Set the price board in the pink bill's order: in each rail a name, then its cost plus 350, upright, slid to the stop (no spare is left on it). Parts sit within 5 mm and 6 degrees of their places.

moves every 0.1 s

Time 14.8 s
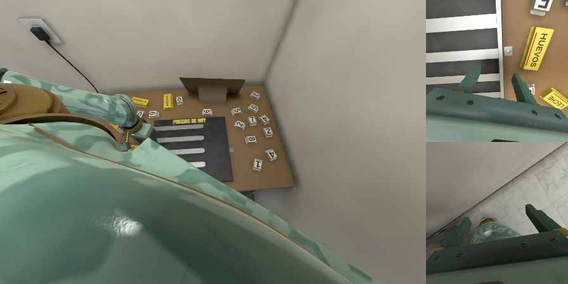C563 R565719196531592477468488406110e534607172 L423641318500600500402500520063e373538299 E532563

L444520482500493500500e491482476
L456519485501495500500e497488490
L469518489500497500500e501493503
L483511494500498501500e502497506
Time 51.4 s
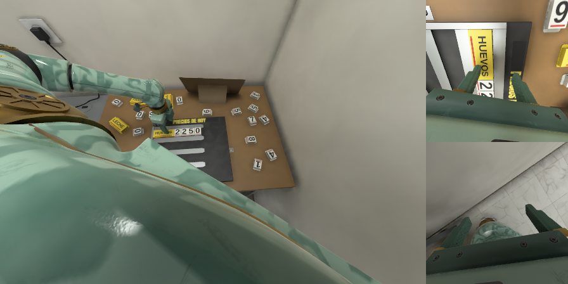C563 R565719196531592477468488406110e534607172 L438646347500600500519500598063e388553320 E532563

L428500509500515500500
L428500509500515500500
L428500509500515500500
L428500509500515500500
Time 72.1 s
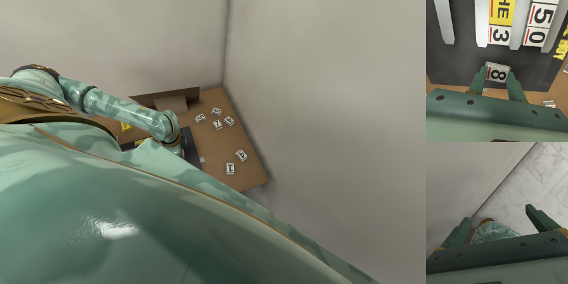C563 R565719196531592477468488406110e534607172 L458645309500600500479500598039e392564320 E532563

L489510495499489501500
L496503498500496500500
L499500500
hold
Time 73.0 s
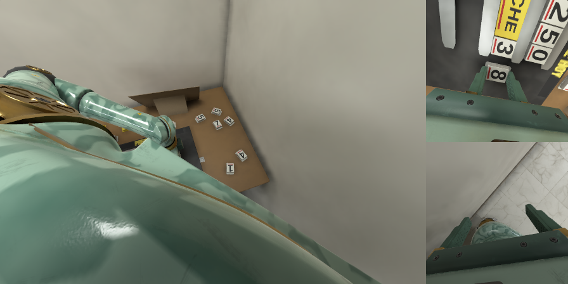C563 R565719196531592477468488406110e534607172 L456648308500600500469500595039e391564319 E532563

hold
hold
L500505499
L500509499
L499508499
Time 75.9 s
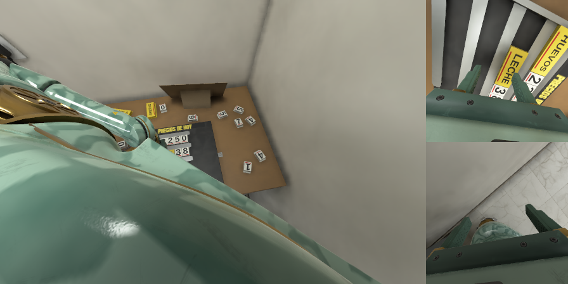C563 R565719196531592477468488406110e534607172 L442643304500600499469501595063e386550318 E532563

B462513573
B461513575
B461513573
B464512568
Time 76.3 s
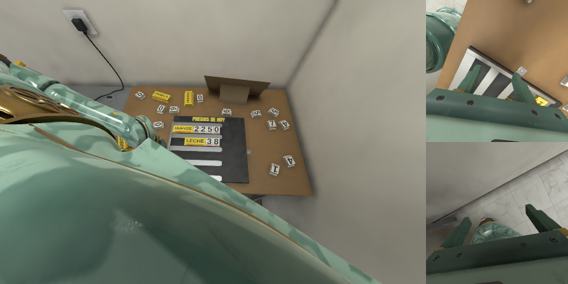C563 R565719196531592477468488406110e535607172 L443643304500600499469501595063e387550318 E532563

B468511560
B474510550
B481507537
B489504522
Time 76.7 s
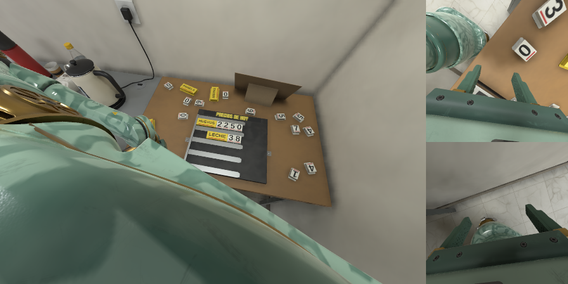C563 R565719196532592477468488406110e535607172 L443643304500600500469500595063e384550316 E532563

hold
hold
hold
hold
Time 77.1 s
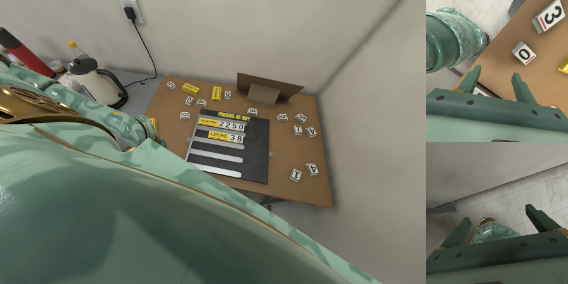C563 R565719196531592477468488406110e534607172 L442643304500600499469500595063e382550314 E532563

hold
hold
hold
L504507515500512500500
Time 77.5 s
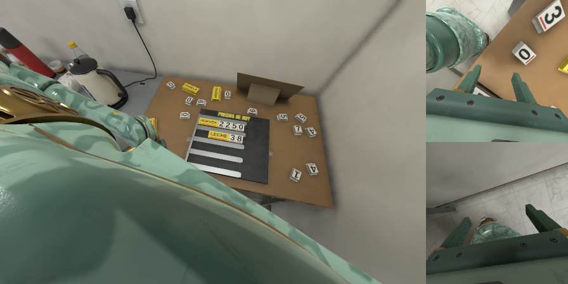C563 R565719196531592477468488406110e534607172 L443643304500600499471501596063e382550314 E532563

L507513532501526500500
L511511548501538500500
L513504557500546500500
L515500563500552500500
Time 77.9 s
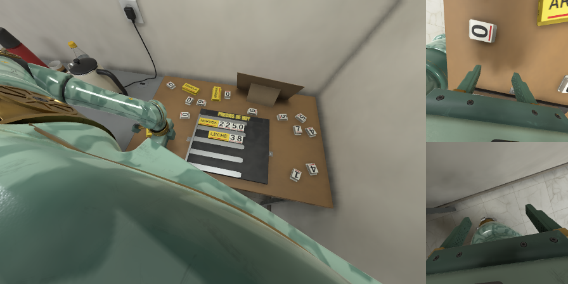C563 R565719196531592477468488406110e534607172 L447647322499600500519501598063e386554317 E532563

L516500566501555500500
L516501567501556499500
L516500567501555499500
L515500563501551500500
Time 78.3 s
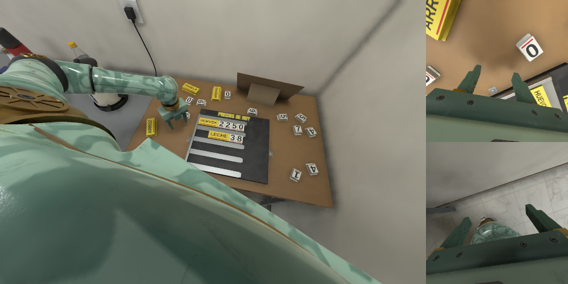C563 R565719196531592477468488406110e534607172 L453647350500600499583500555063e395560324 E532563

L513501555501546500500
L510505543501536500500
L507509531501526500500
L503507516502514500500
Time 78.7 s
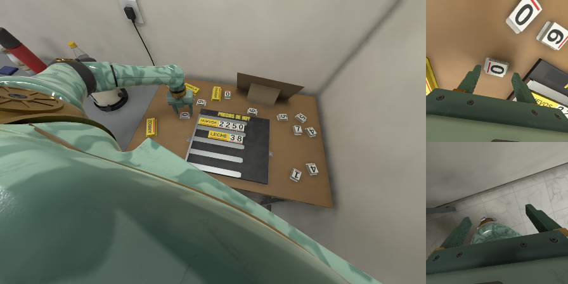C563 R565719196531592477468488406110e534607172 L458649370500600499600500502063e405566329 E532563

L500503505502505500500
hold
hold
hold
hold
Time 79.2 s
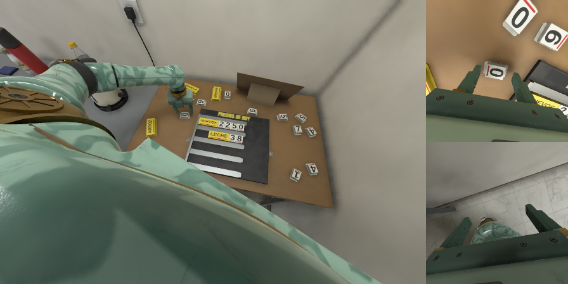C563 R565719196531592477468488406110e534607172 L458650370500600500600500500063e406567329 E532563

hold
L499500499
hold
L499499499
hold
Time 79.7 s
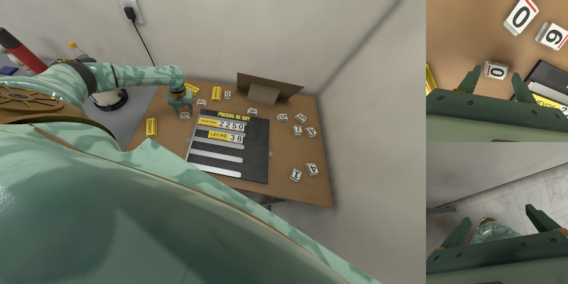C563 R565719196531592477468488406110e534607172 L458650370500600500600500500063e406567329 E532563

hold
L499507498
L498512496
L498511497
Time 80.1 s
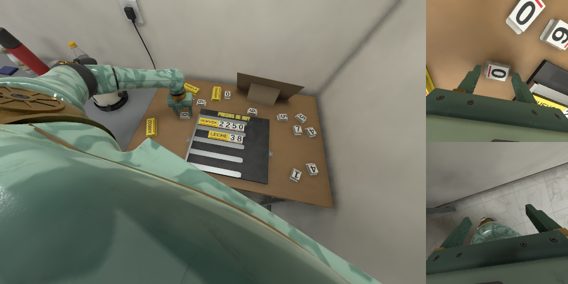C563 R565719196531592477468488406110e534607172 L457652369500600500600500500063e406568329 E532563

L500506499500500500460
L500502500500500500460
L500500500500500500460
L500500500500500500490
L500498500500500500490
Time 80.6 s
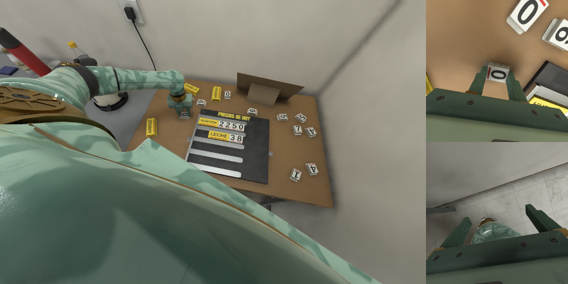C563 R565719196531592477468488406110e534607172 L457654369500600500600500500039e406569329 E532563

L500487500500500500490
L503476499500499500500
L516474492500492500500
L531480484499485500500
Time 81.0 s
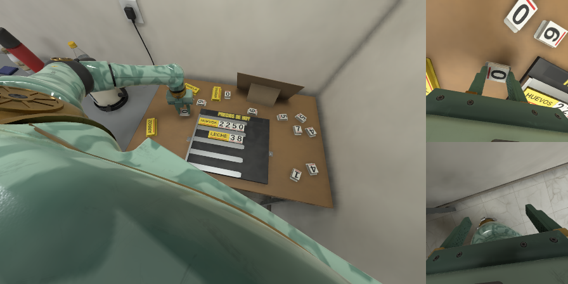C563 R565719196532592477468488406110e534607172 L460646368500600500600500505039e405566329 E532563

L547488476499478500500
L557495471500473501500
L564499467500470501500e542514513
L567500466500468500500
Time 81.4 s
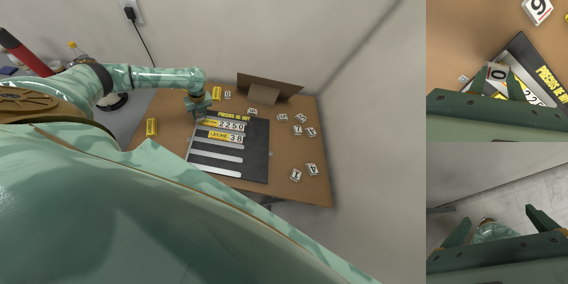C563 R565719196531592477468488406110e534607172 L482643356500600500591500540039e417570334 E532563

L568499465500467500500
L568499465500467499500
L568499465500467499500
L567499465500467500500
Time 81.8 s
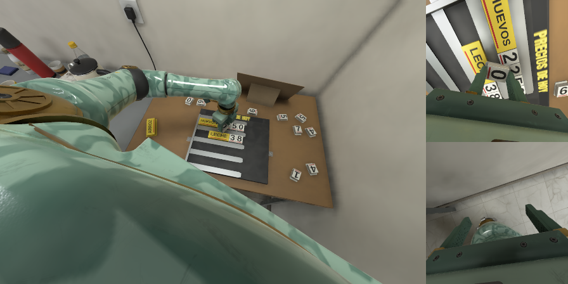C563 R565719196531592477468488406110e534608172 L507644344500600500567500574039e441576336 E532563

L563499467500469500500
L556500471500473499500
L543506477500479499500
L530512484500485499500
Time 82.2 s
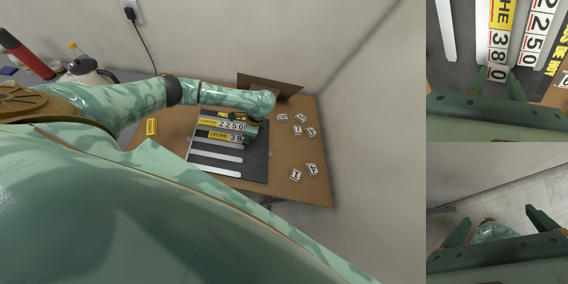C563 R565719196531592477468488406110e534608172 L534645330499600500528500596039e464579332 E532563

L516510492500491499500
hold
L499501500
hold
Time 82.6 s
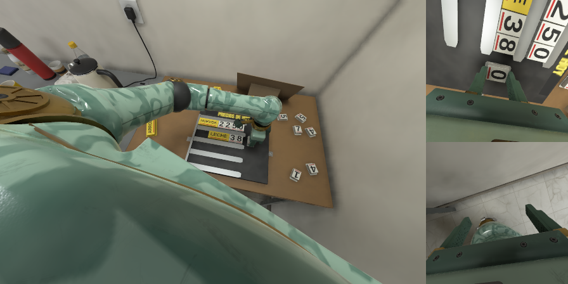C563 R565719196531592477468488406110e534608172 L539647328500600500520500598039e468580329 E532563

hold
hold
L500506501
L500512503
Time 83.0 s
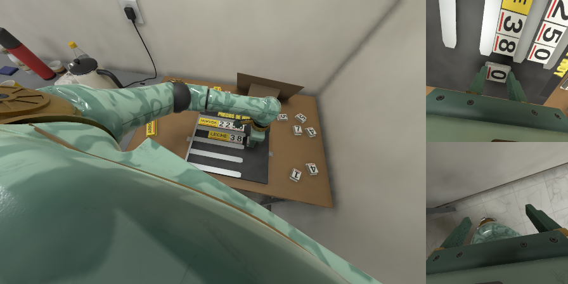C563 R565719196531592477468488406110e534608172 L539649328500600499520501598039e468581329 E532563

L499511502
L496505502
L490502502
L484501503
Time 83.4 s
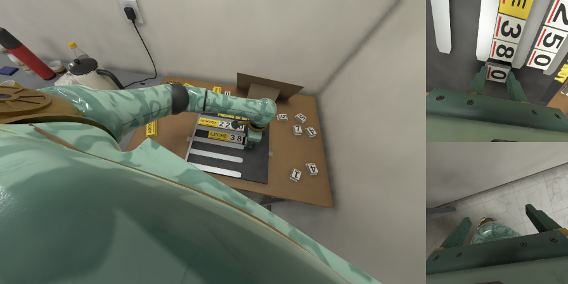C563 R565719196531592477468488406110e534608172 L536652329500600500520500598039e467582329 E532563

L479500504
L476500505
L477500505
L482500504500500501524
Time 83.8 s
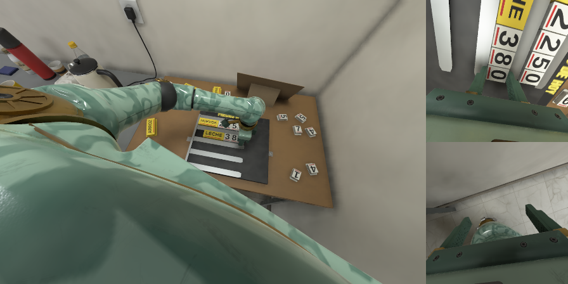C563 R565719196531592477468488406110e534608172 L527651331500600500520500598040e457582331 E532563

L490500502
hold
hold
L500498500
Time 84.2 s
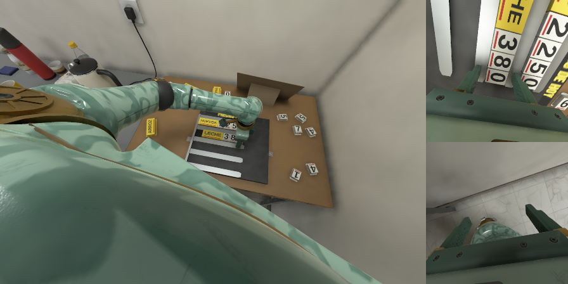C563 R565719196531592477468488406110e534608172 L525652332500600500520500598063e455582332 E532563

L500490500
L497483499
L484487497500499500500
L468496495
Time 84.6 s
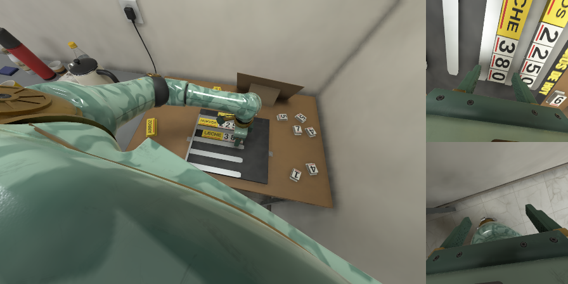C563 R565719196531592477468488406110e534608172 L523647331500600500520500598063e452580334 E532563

L453501492
L443501490500499500500
L435500488
L432500488499499500500
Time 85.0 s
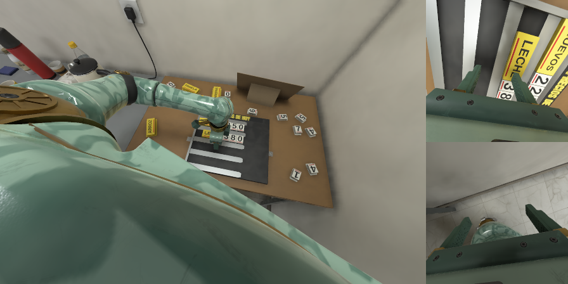C563 R565719196531592477468488406110e534607172 L496647326500600501519499598063e430578334 E532563

L431501488
L430501488499499501500
L430500488
L431500488499499500500
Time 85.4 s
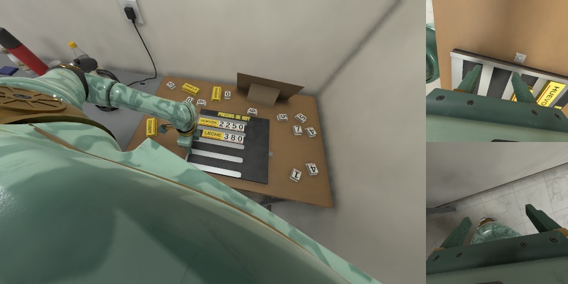C563 R565719196531592477468488406110e534608172 L467647321500600500518500598063e403569327 E532563

L431501487500498500500
L432500487
L437500488
L444501490499499501500
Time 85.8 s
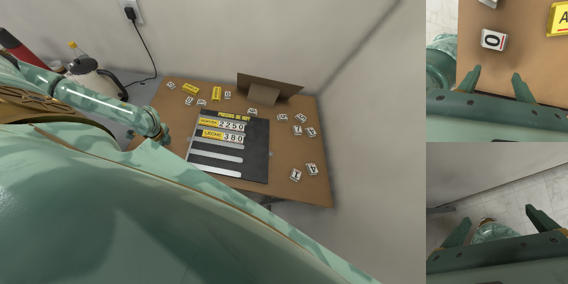C563 R565719196531592477468488406110e534608172 L443647317500600501516499599063e384551316 E532563

L456505493
L468508495
L482507497500500500500
hold
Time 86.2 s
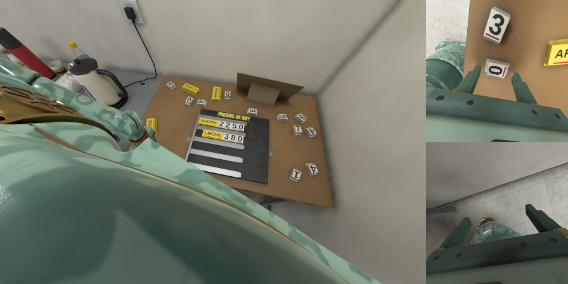C563 R565719196531592477468488406110e534608172 L429650314500600500515500599063e380542312 E532563

hold
hold
hold
L501507500
L501514500
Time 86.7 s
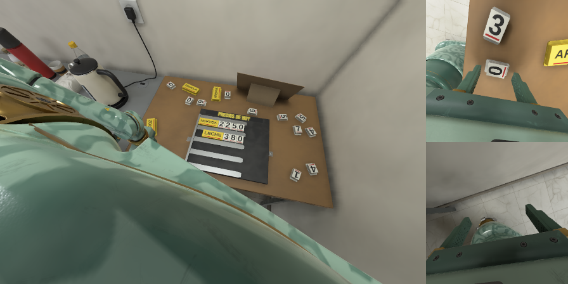C563 R565719196531592477468488406110e534608172 L429651314500600500515500599063e380543312 E532563

L501512499
L500506499500500500460
L500502499500500500460
L500501500500500500460
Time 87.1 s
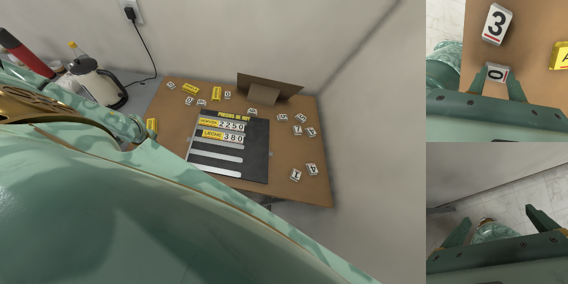C563 R565719196531592477468488406110e534608172 L429654314500600500515500599039e381546313 E532563

L500500500500500500490
L500498500500500500490
L500488500500500500490
L503476501500502500500
L514474502500511500500
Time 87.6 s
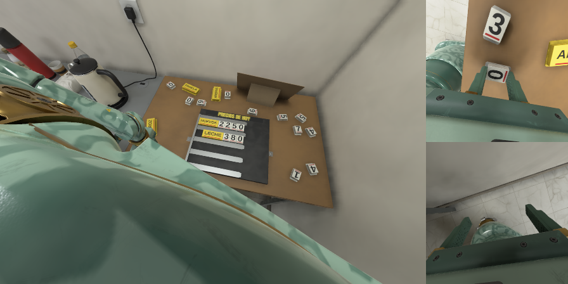C563 R565719196531592477468488406110e534608172 L429649314500600500516500599039e380542312 E532563

L527479504500522500500
L541488506500534500500
L551496507500542500500
L557500507500547500500
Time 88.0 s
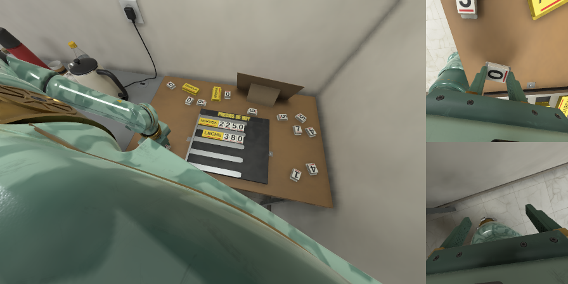C563 R565719196531592477468488406110e534608172 L445644316500600500558501582039e384551316 E532563

L560500507501549499500e538542526
L561499507501549499500
L561499508501550499500
L560499507501550499500
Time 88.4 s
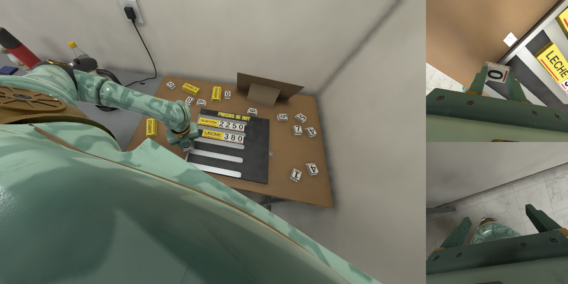C563 R565719196531592477468488406110e534607172 L467644319500600500595500532039e402567327 E532563

L560499507501550499500
L560499507501550500500
L560499507501550500500
L560499507501550499500
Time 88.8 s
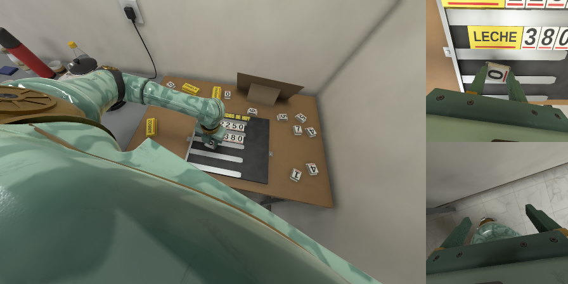C563 R565719196531592477468488406110e534607172 L495644323499600500587501451039e427575334 E532563

L560499507500550499500
L560499507500550499500
L560500507501549499500
L555500507501546499500
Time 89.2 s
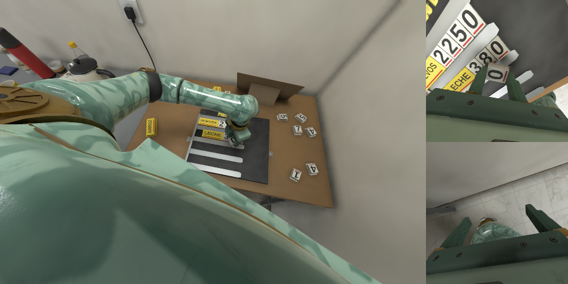C563 R565719196531592477468488406110e534607172 L518643325499600500540500408039e451577335 E532563

L549501506501541499500
L538507505500532499500
L527513504500523499500
L514511502501512499500
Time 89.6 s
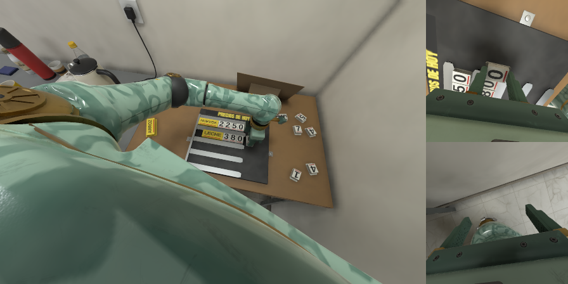C563 R565719196531592477468488406110e534607172 L538646328499600500483500401039e468578331 E532563

hold
hold
hold
L499500500499500500500
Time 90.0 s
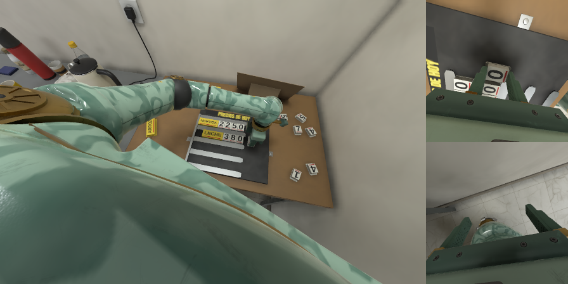C563 R565719196531592477468488406110e534607172 L539647328500600501480501402039e469579330 E532563

hold
L499503501
L499509502500499500500
L499510502
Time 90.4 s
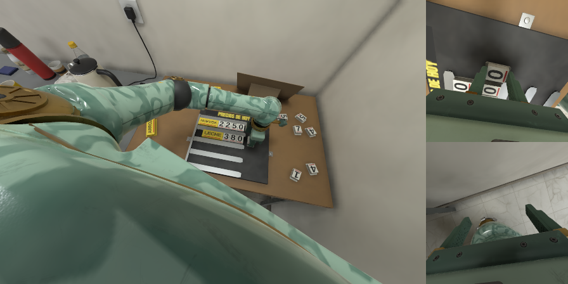C563 R565719196531592477468488406110e534607172 L539649329500600500480500402039e469580329 E532563

L498507502
L493504502
L487502503
L481500503
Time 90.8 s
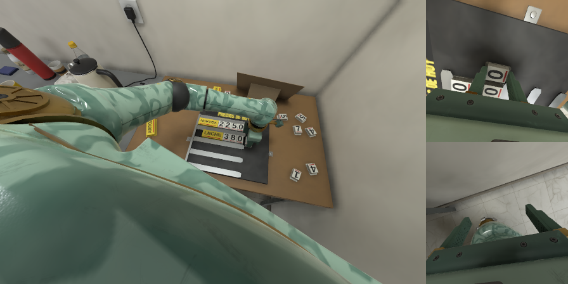C563 R565719196531592477468488406110e534607172 L536651330500600500481500402039e466581330 E532563

L476500504
L477500504
L481500504
L487500503
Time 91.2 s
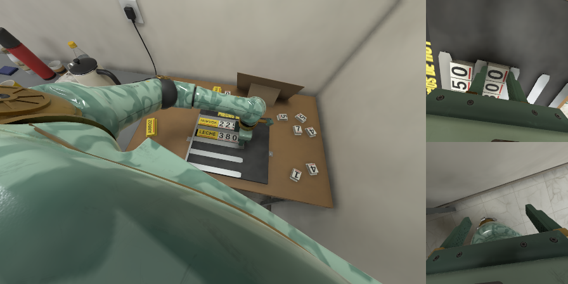C563 R565719196531592477468488406110e534607172 L528651331500600500481500402039e457580332 E532563

L493500502
L497500501
hold
L498500500500500500524
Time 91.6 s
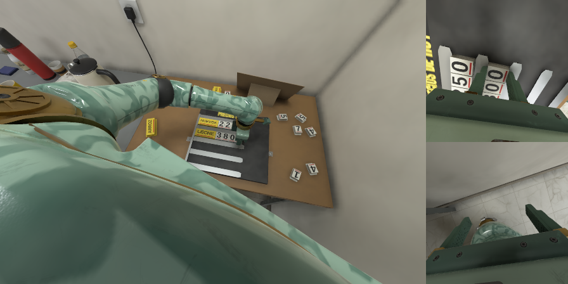C563 R565719196531592477468488406110e534607172 L525651332500600500481500402039e455580333 E532563

hold
L500499500
hold
L501494500
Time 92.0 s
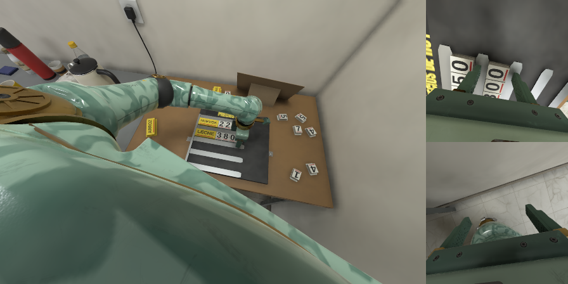C563 R565719196531592477468488406110e534607172 L525651332500600500481500402063e455580333 E532563

L501485500
L493484501500496500500
L478493504500488500500
L461501507500480500500
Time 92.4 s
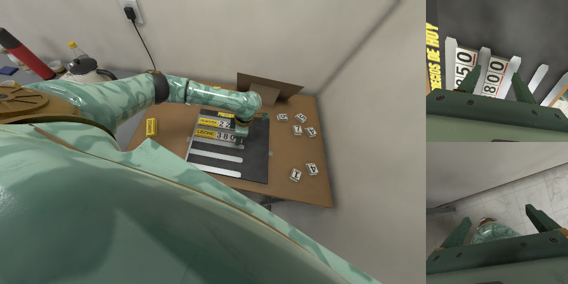C563 R565719196531592477468488406110e534607172 L521646332500600500488500401063e451578335 E532563

L448502510499474500500
L440500511499470500500
L435500512499467501500
L433501512500466501500
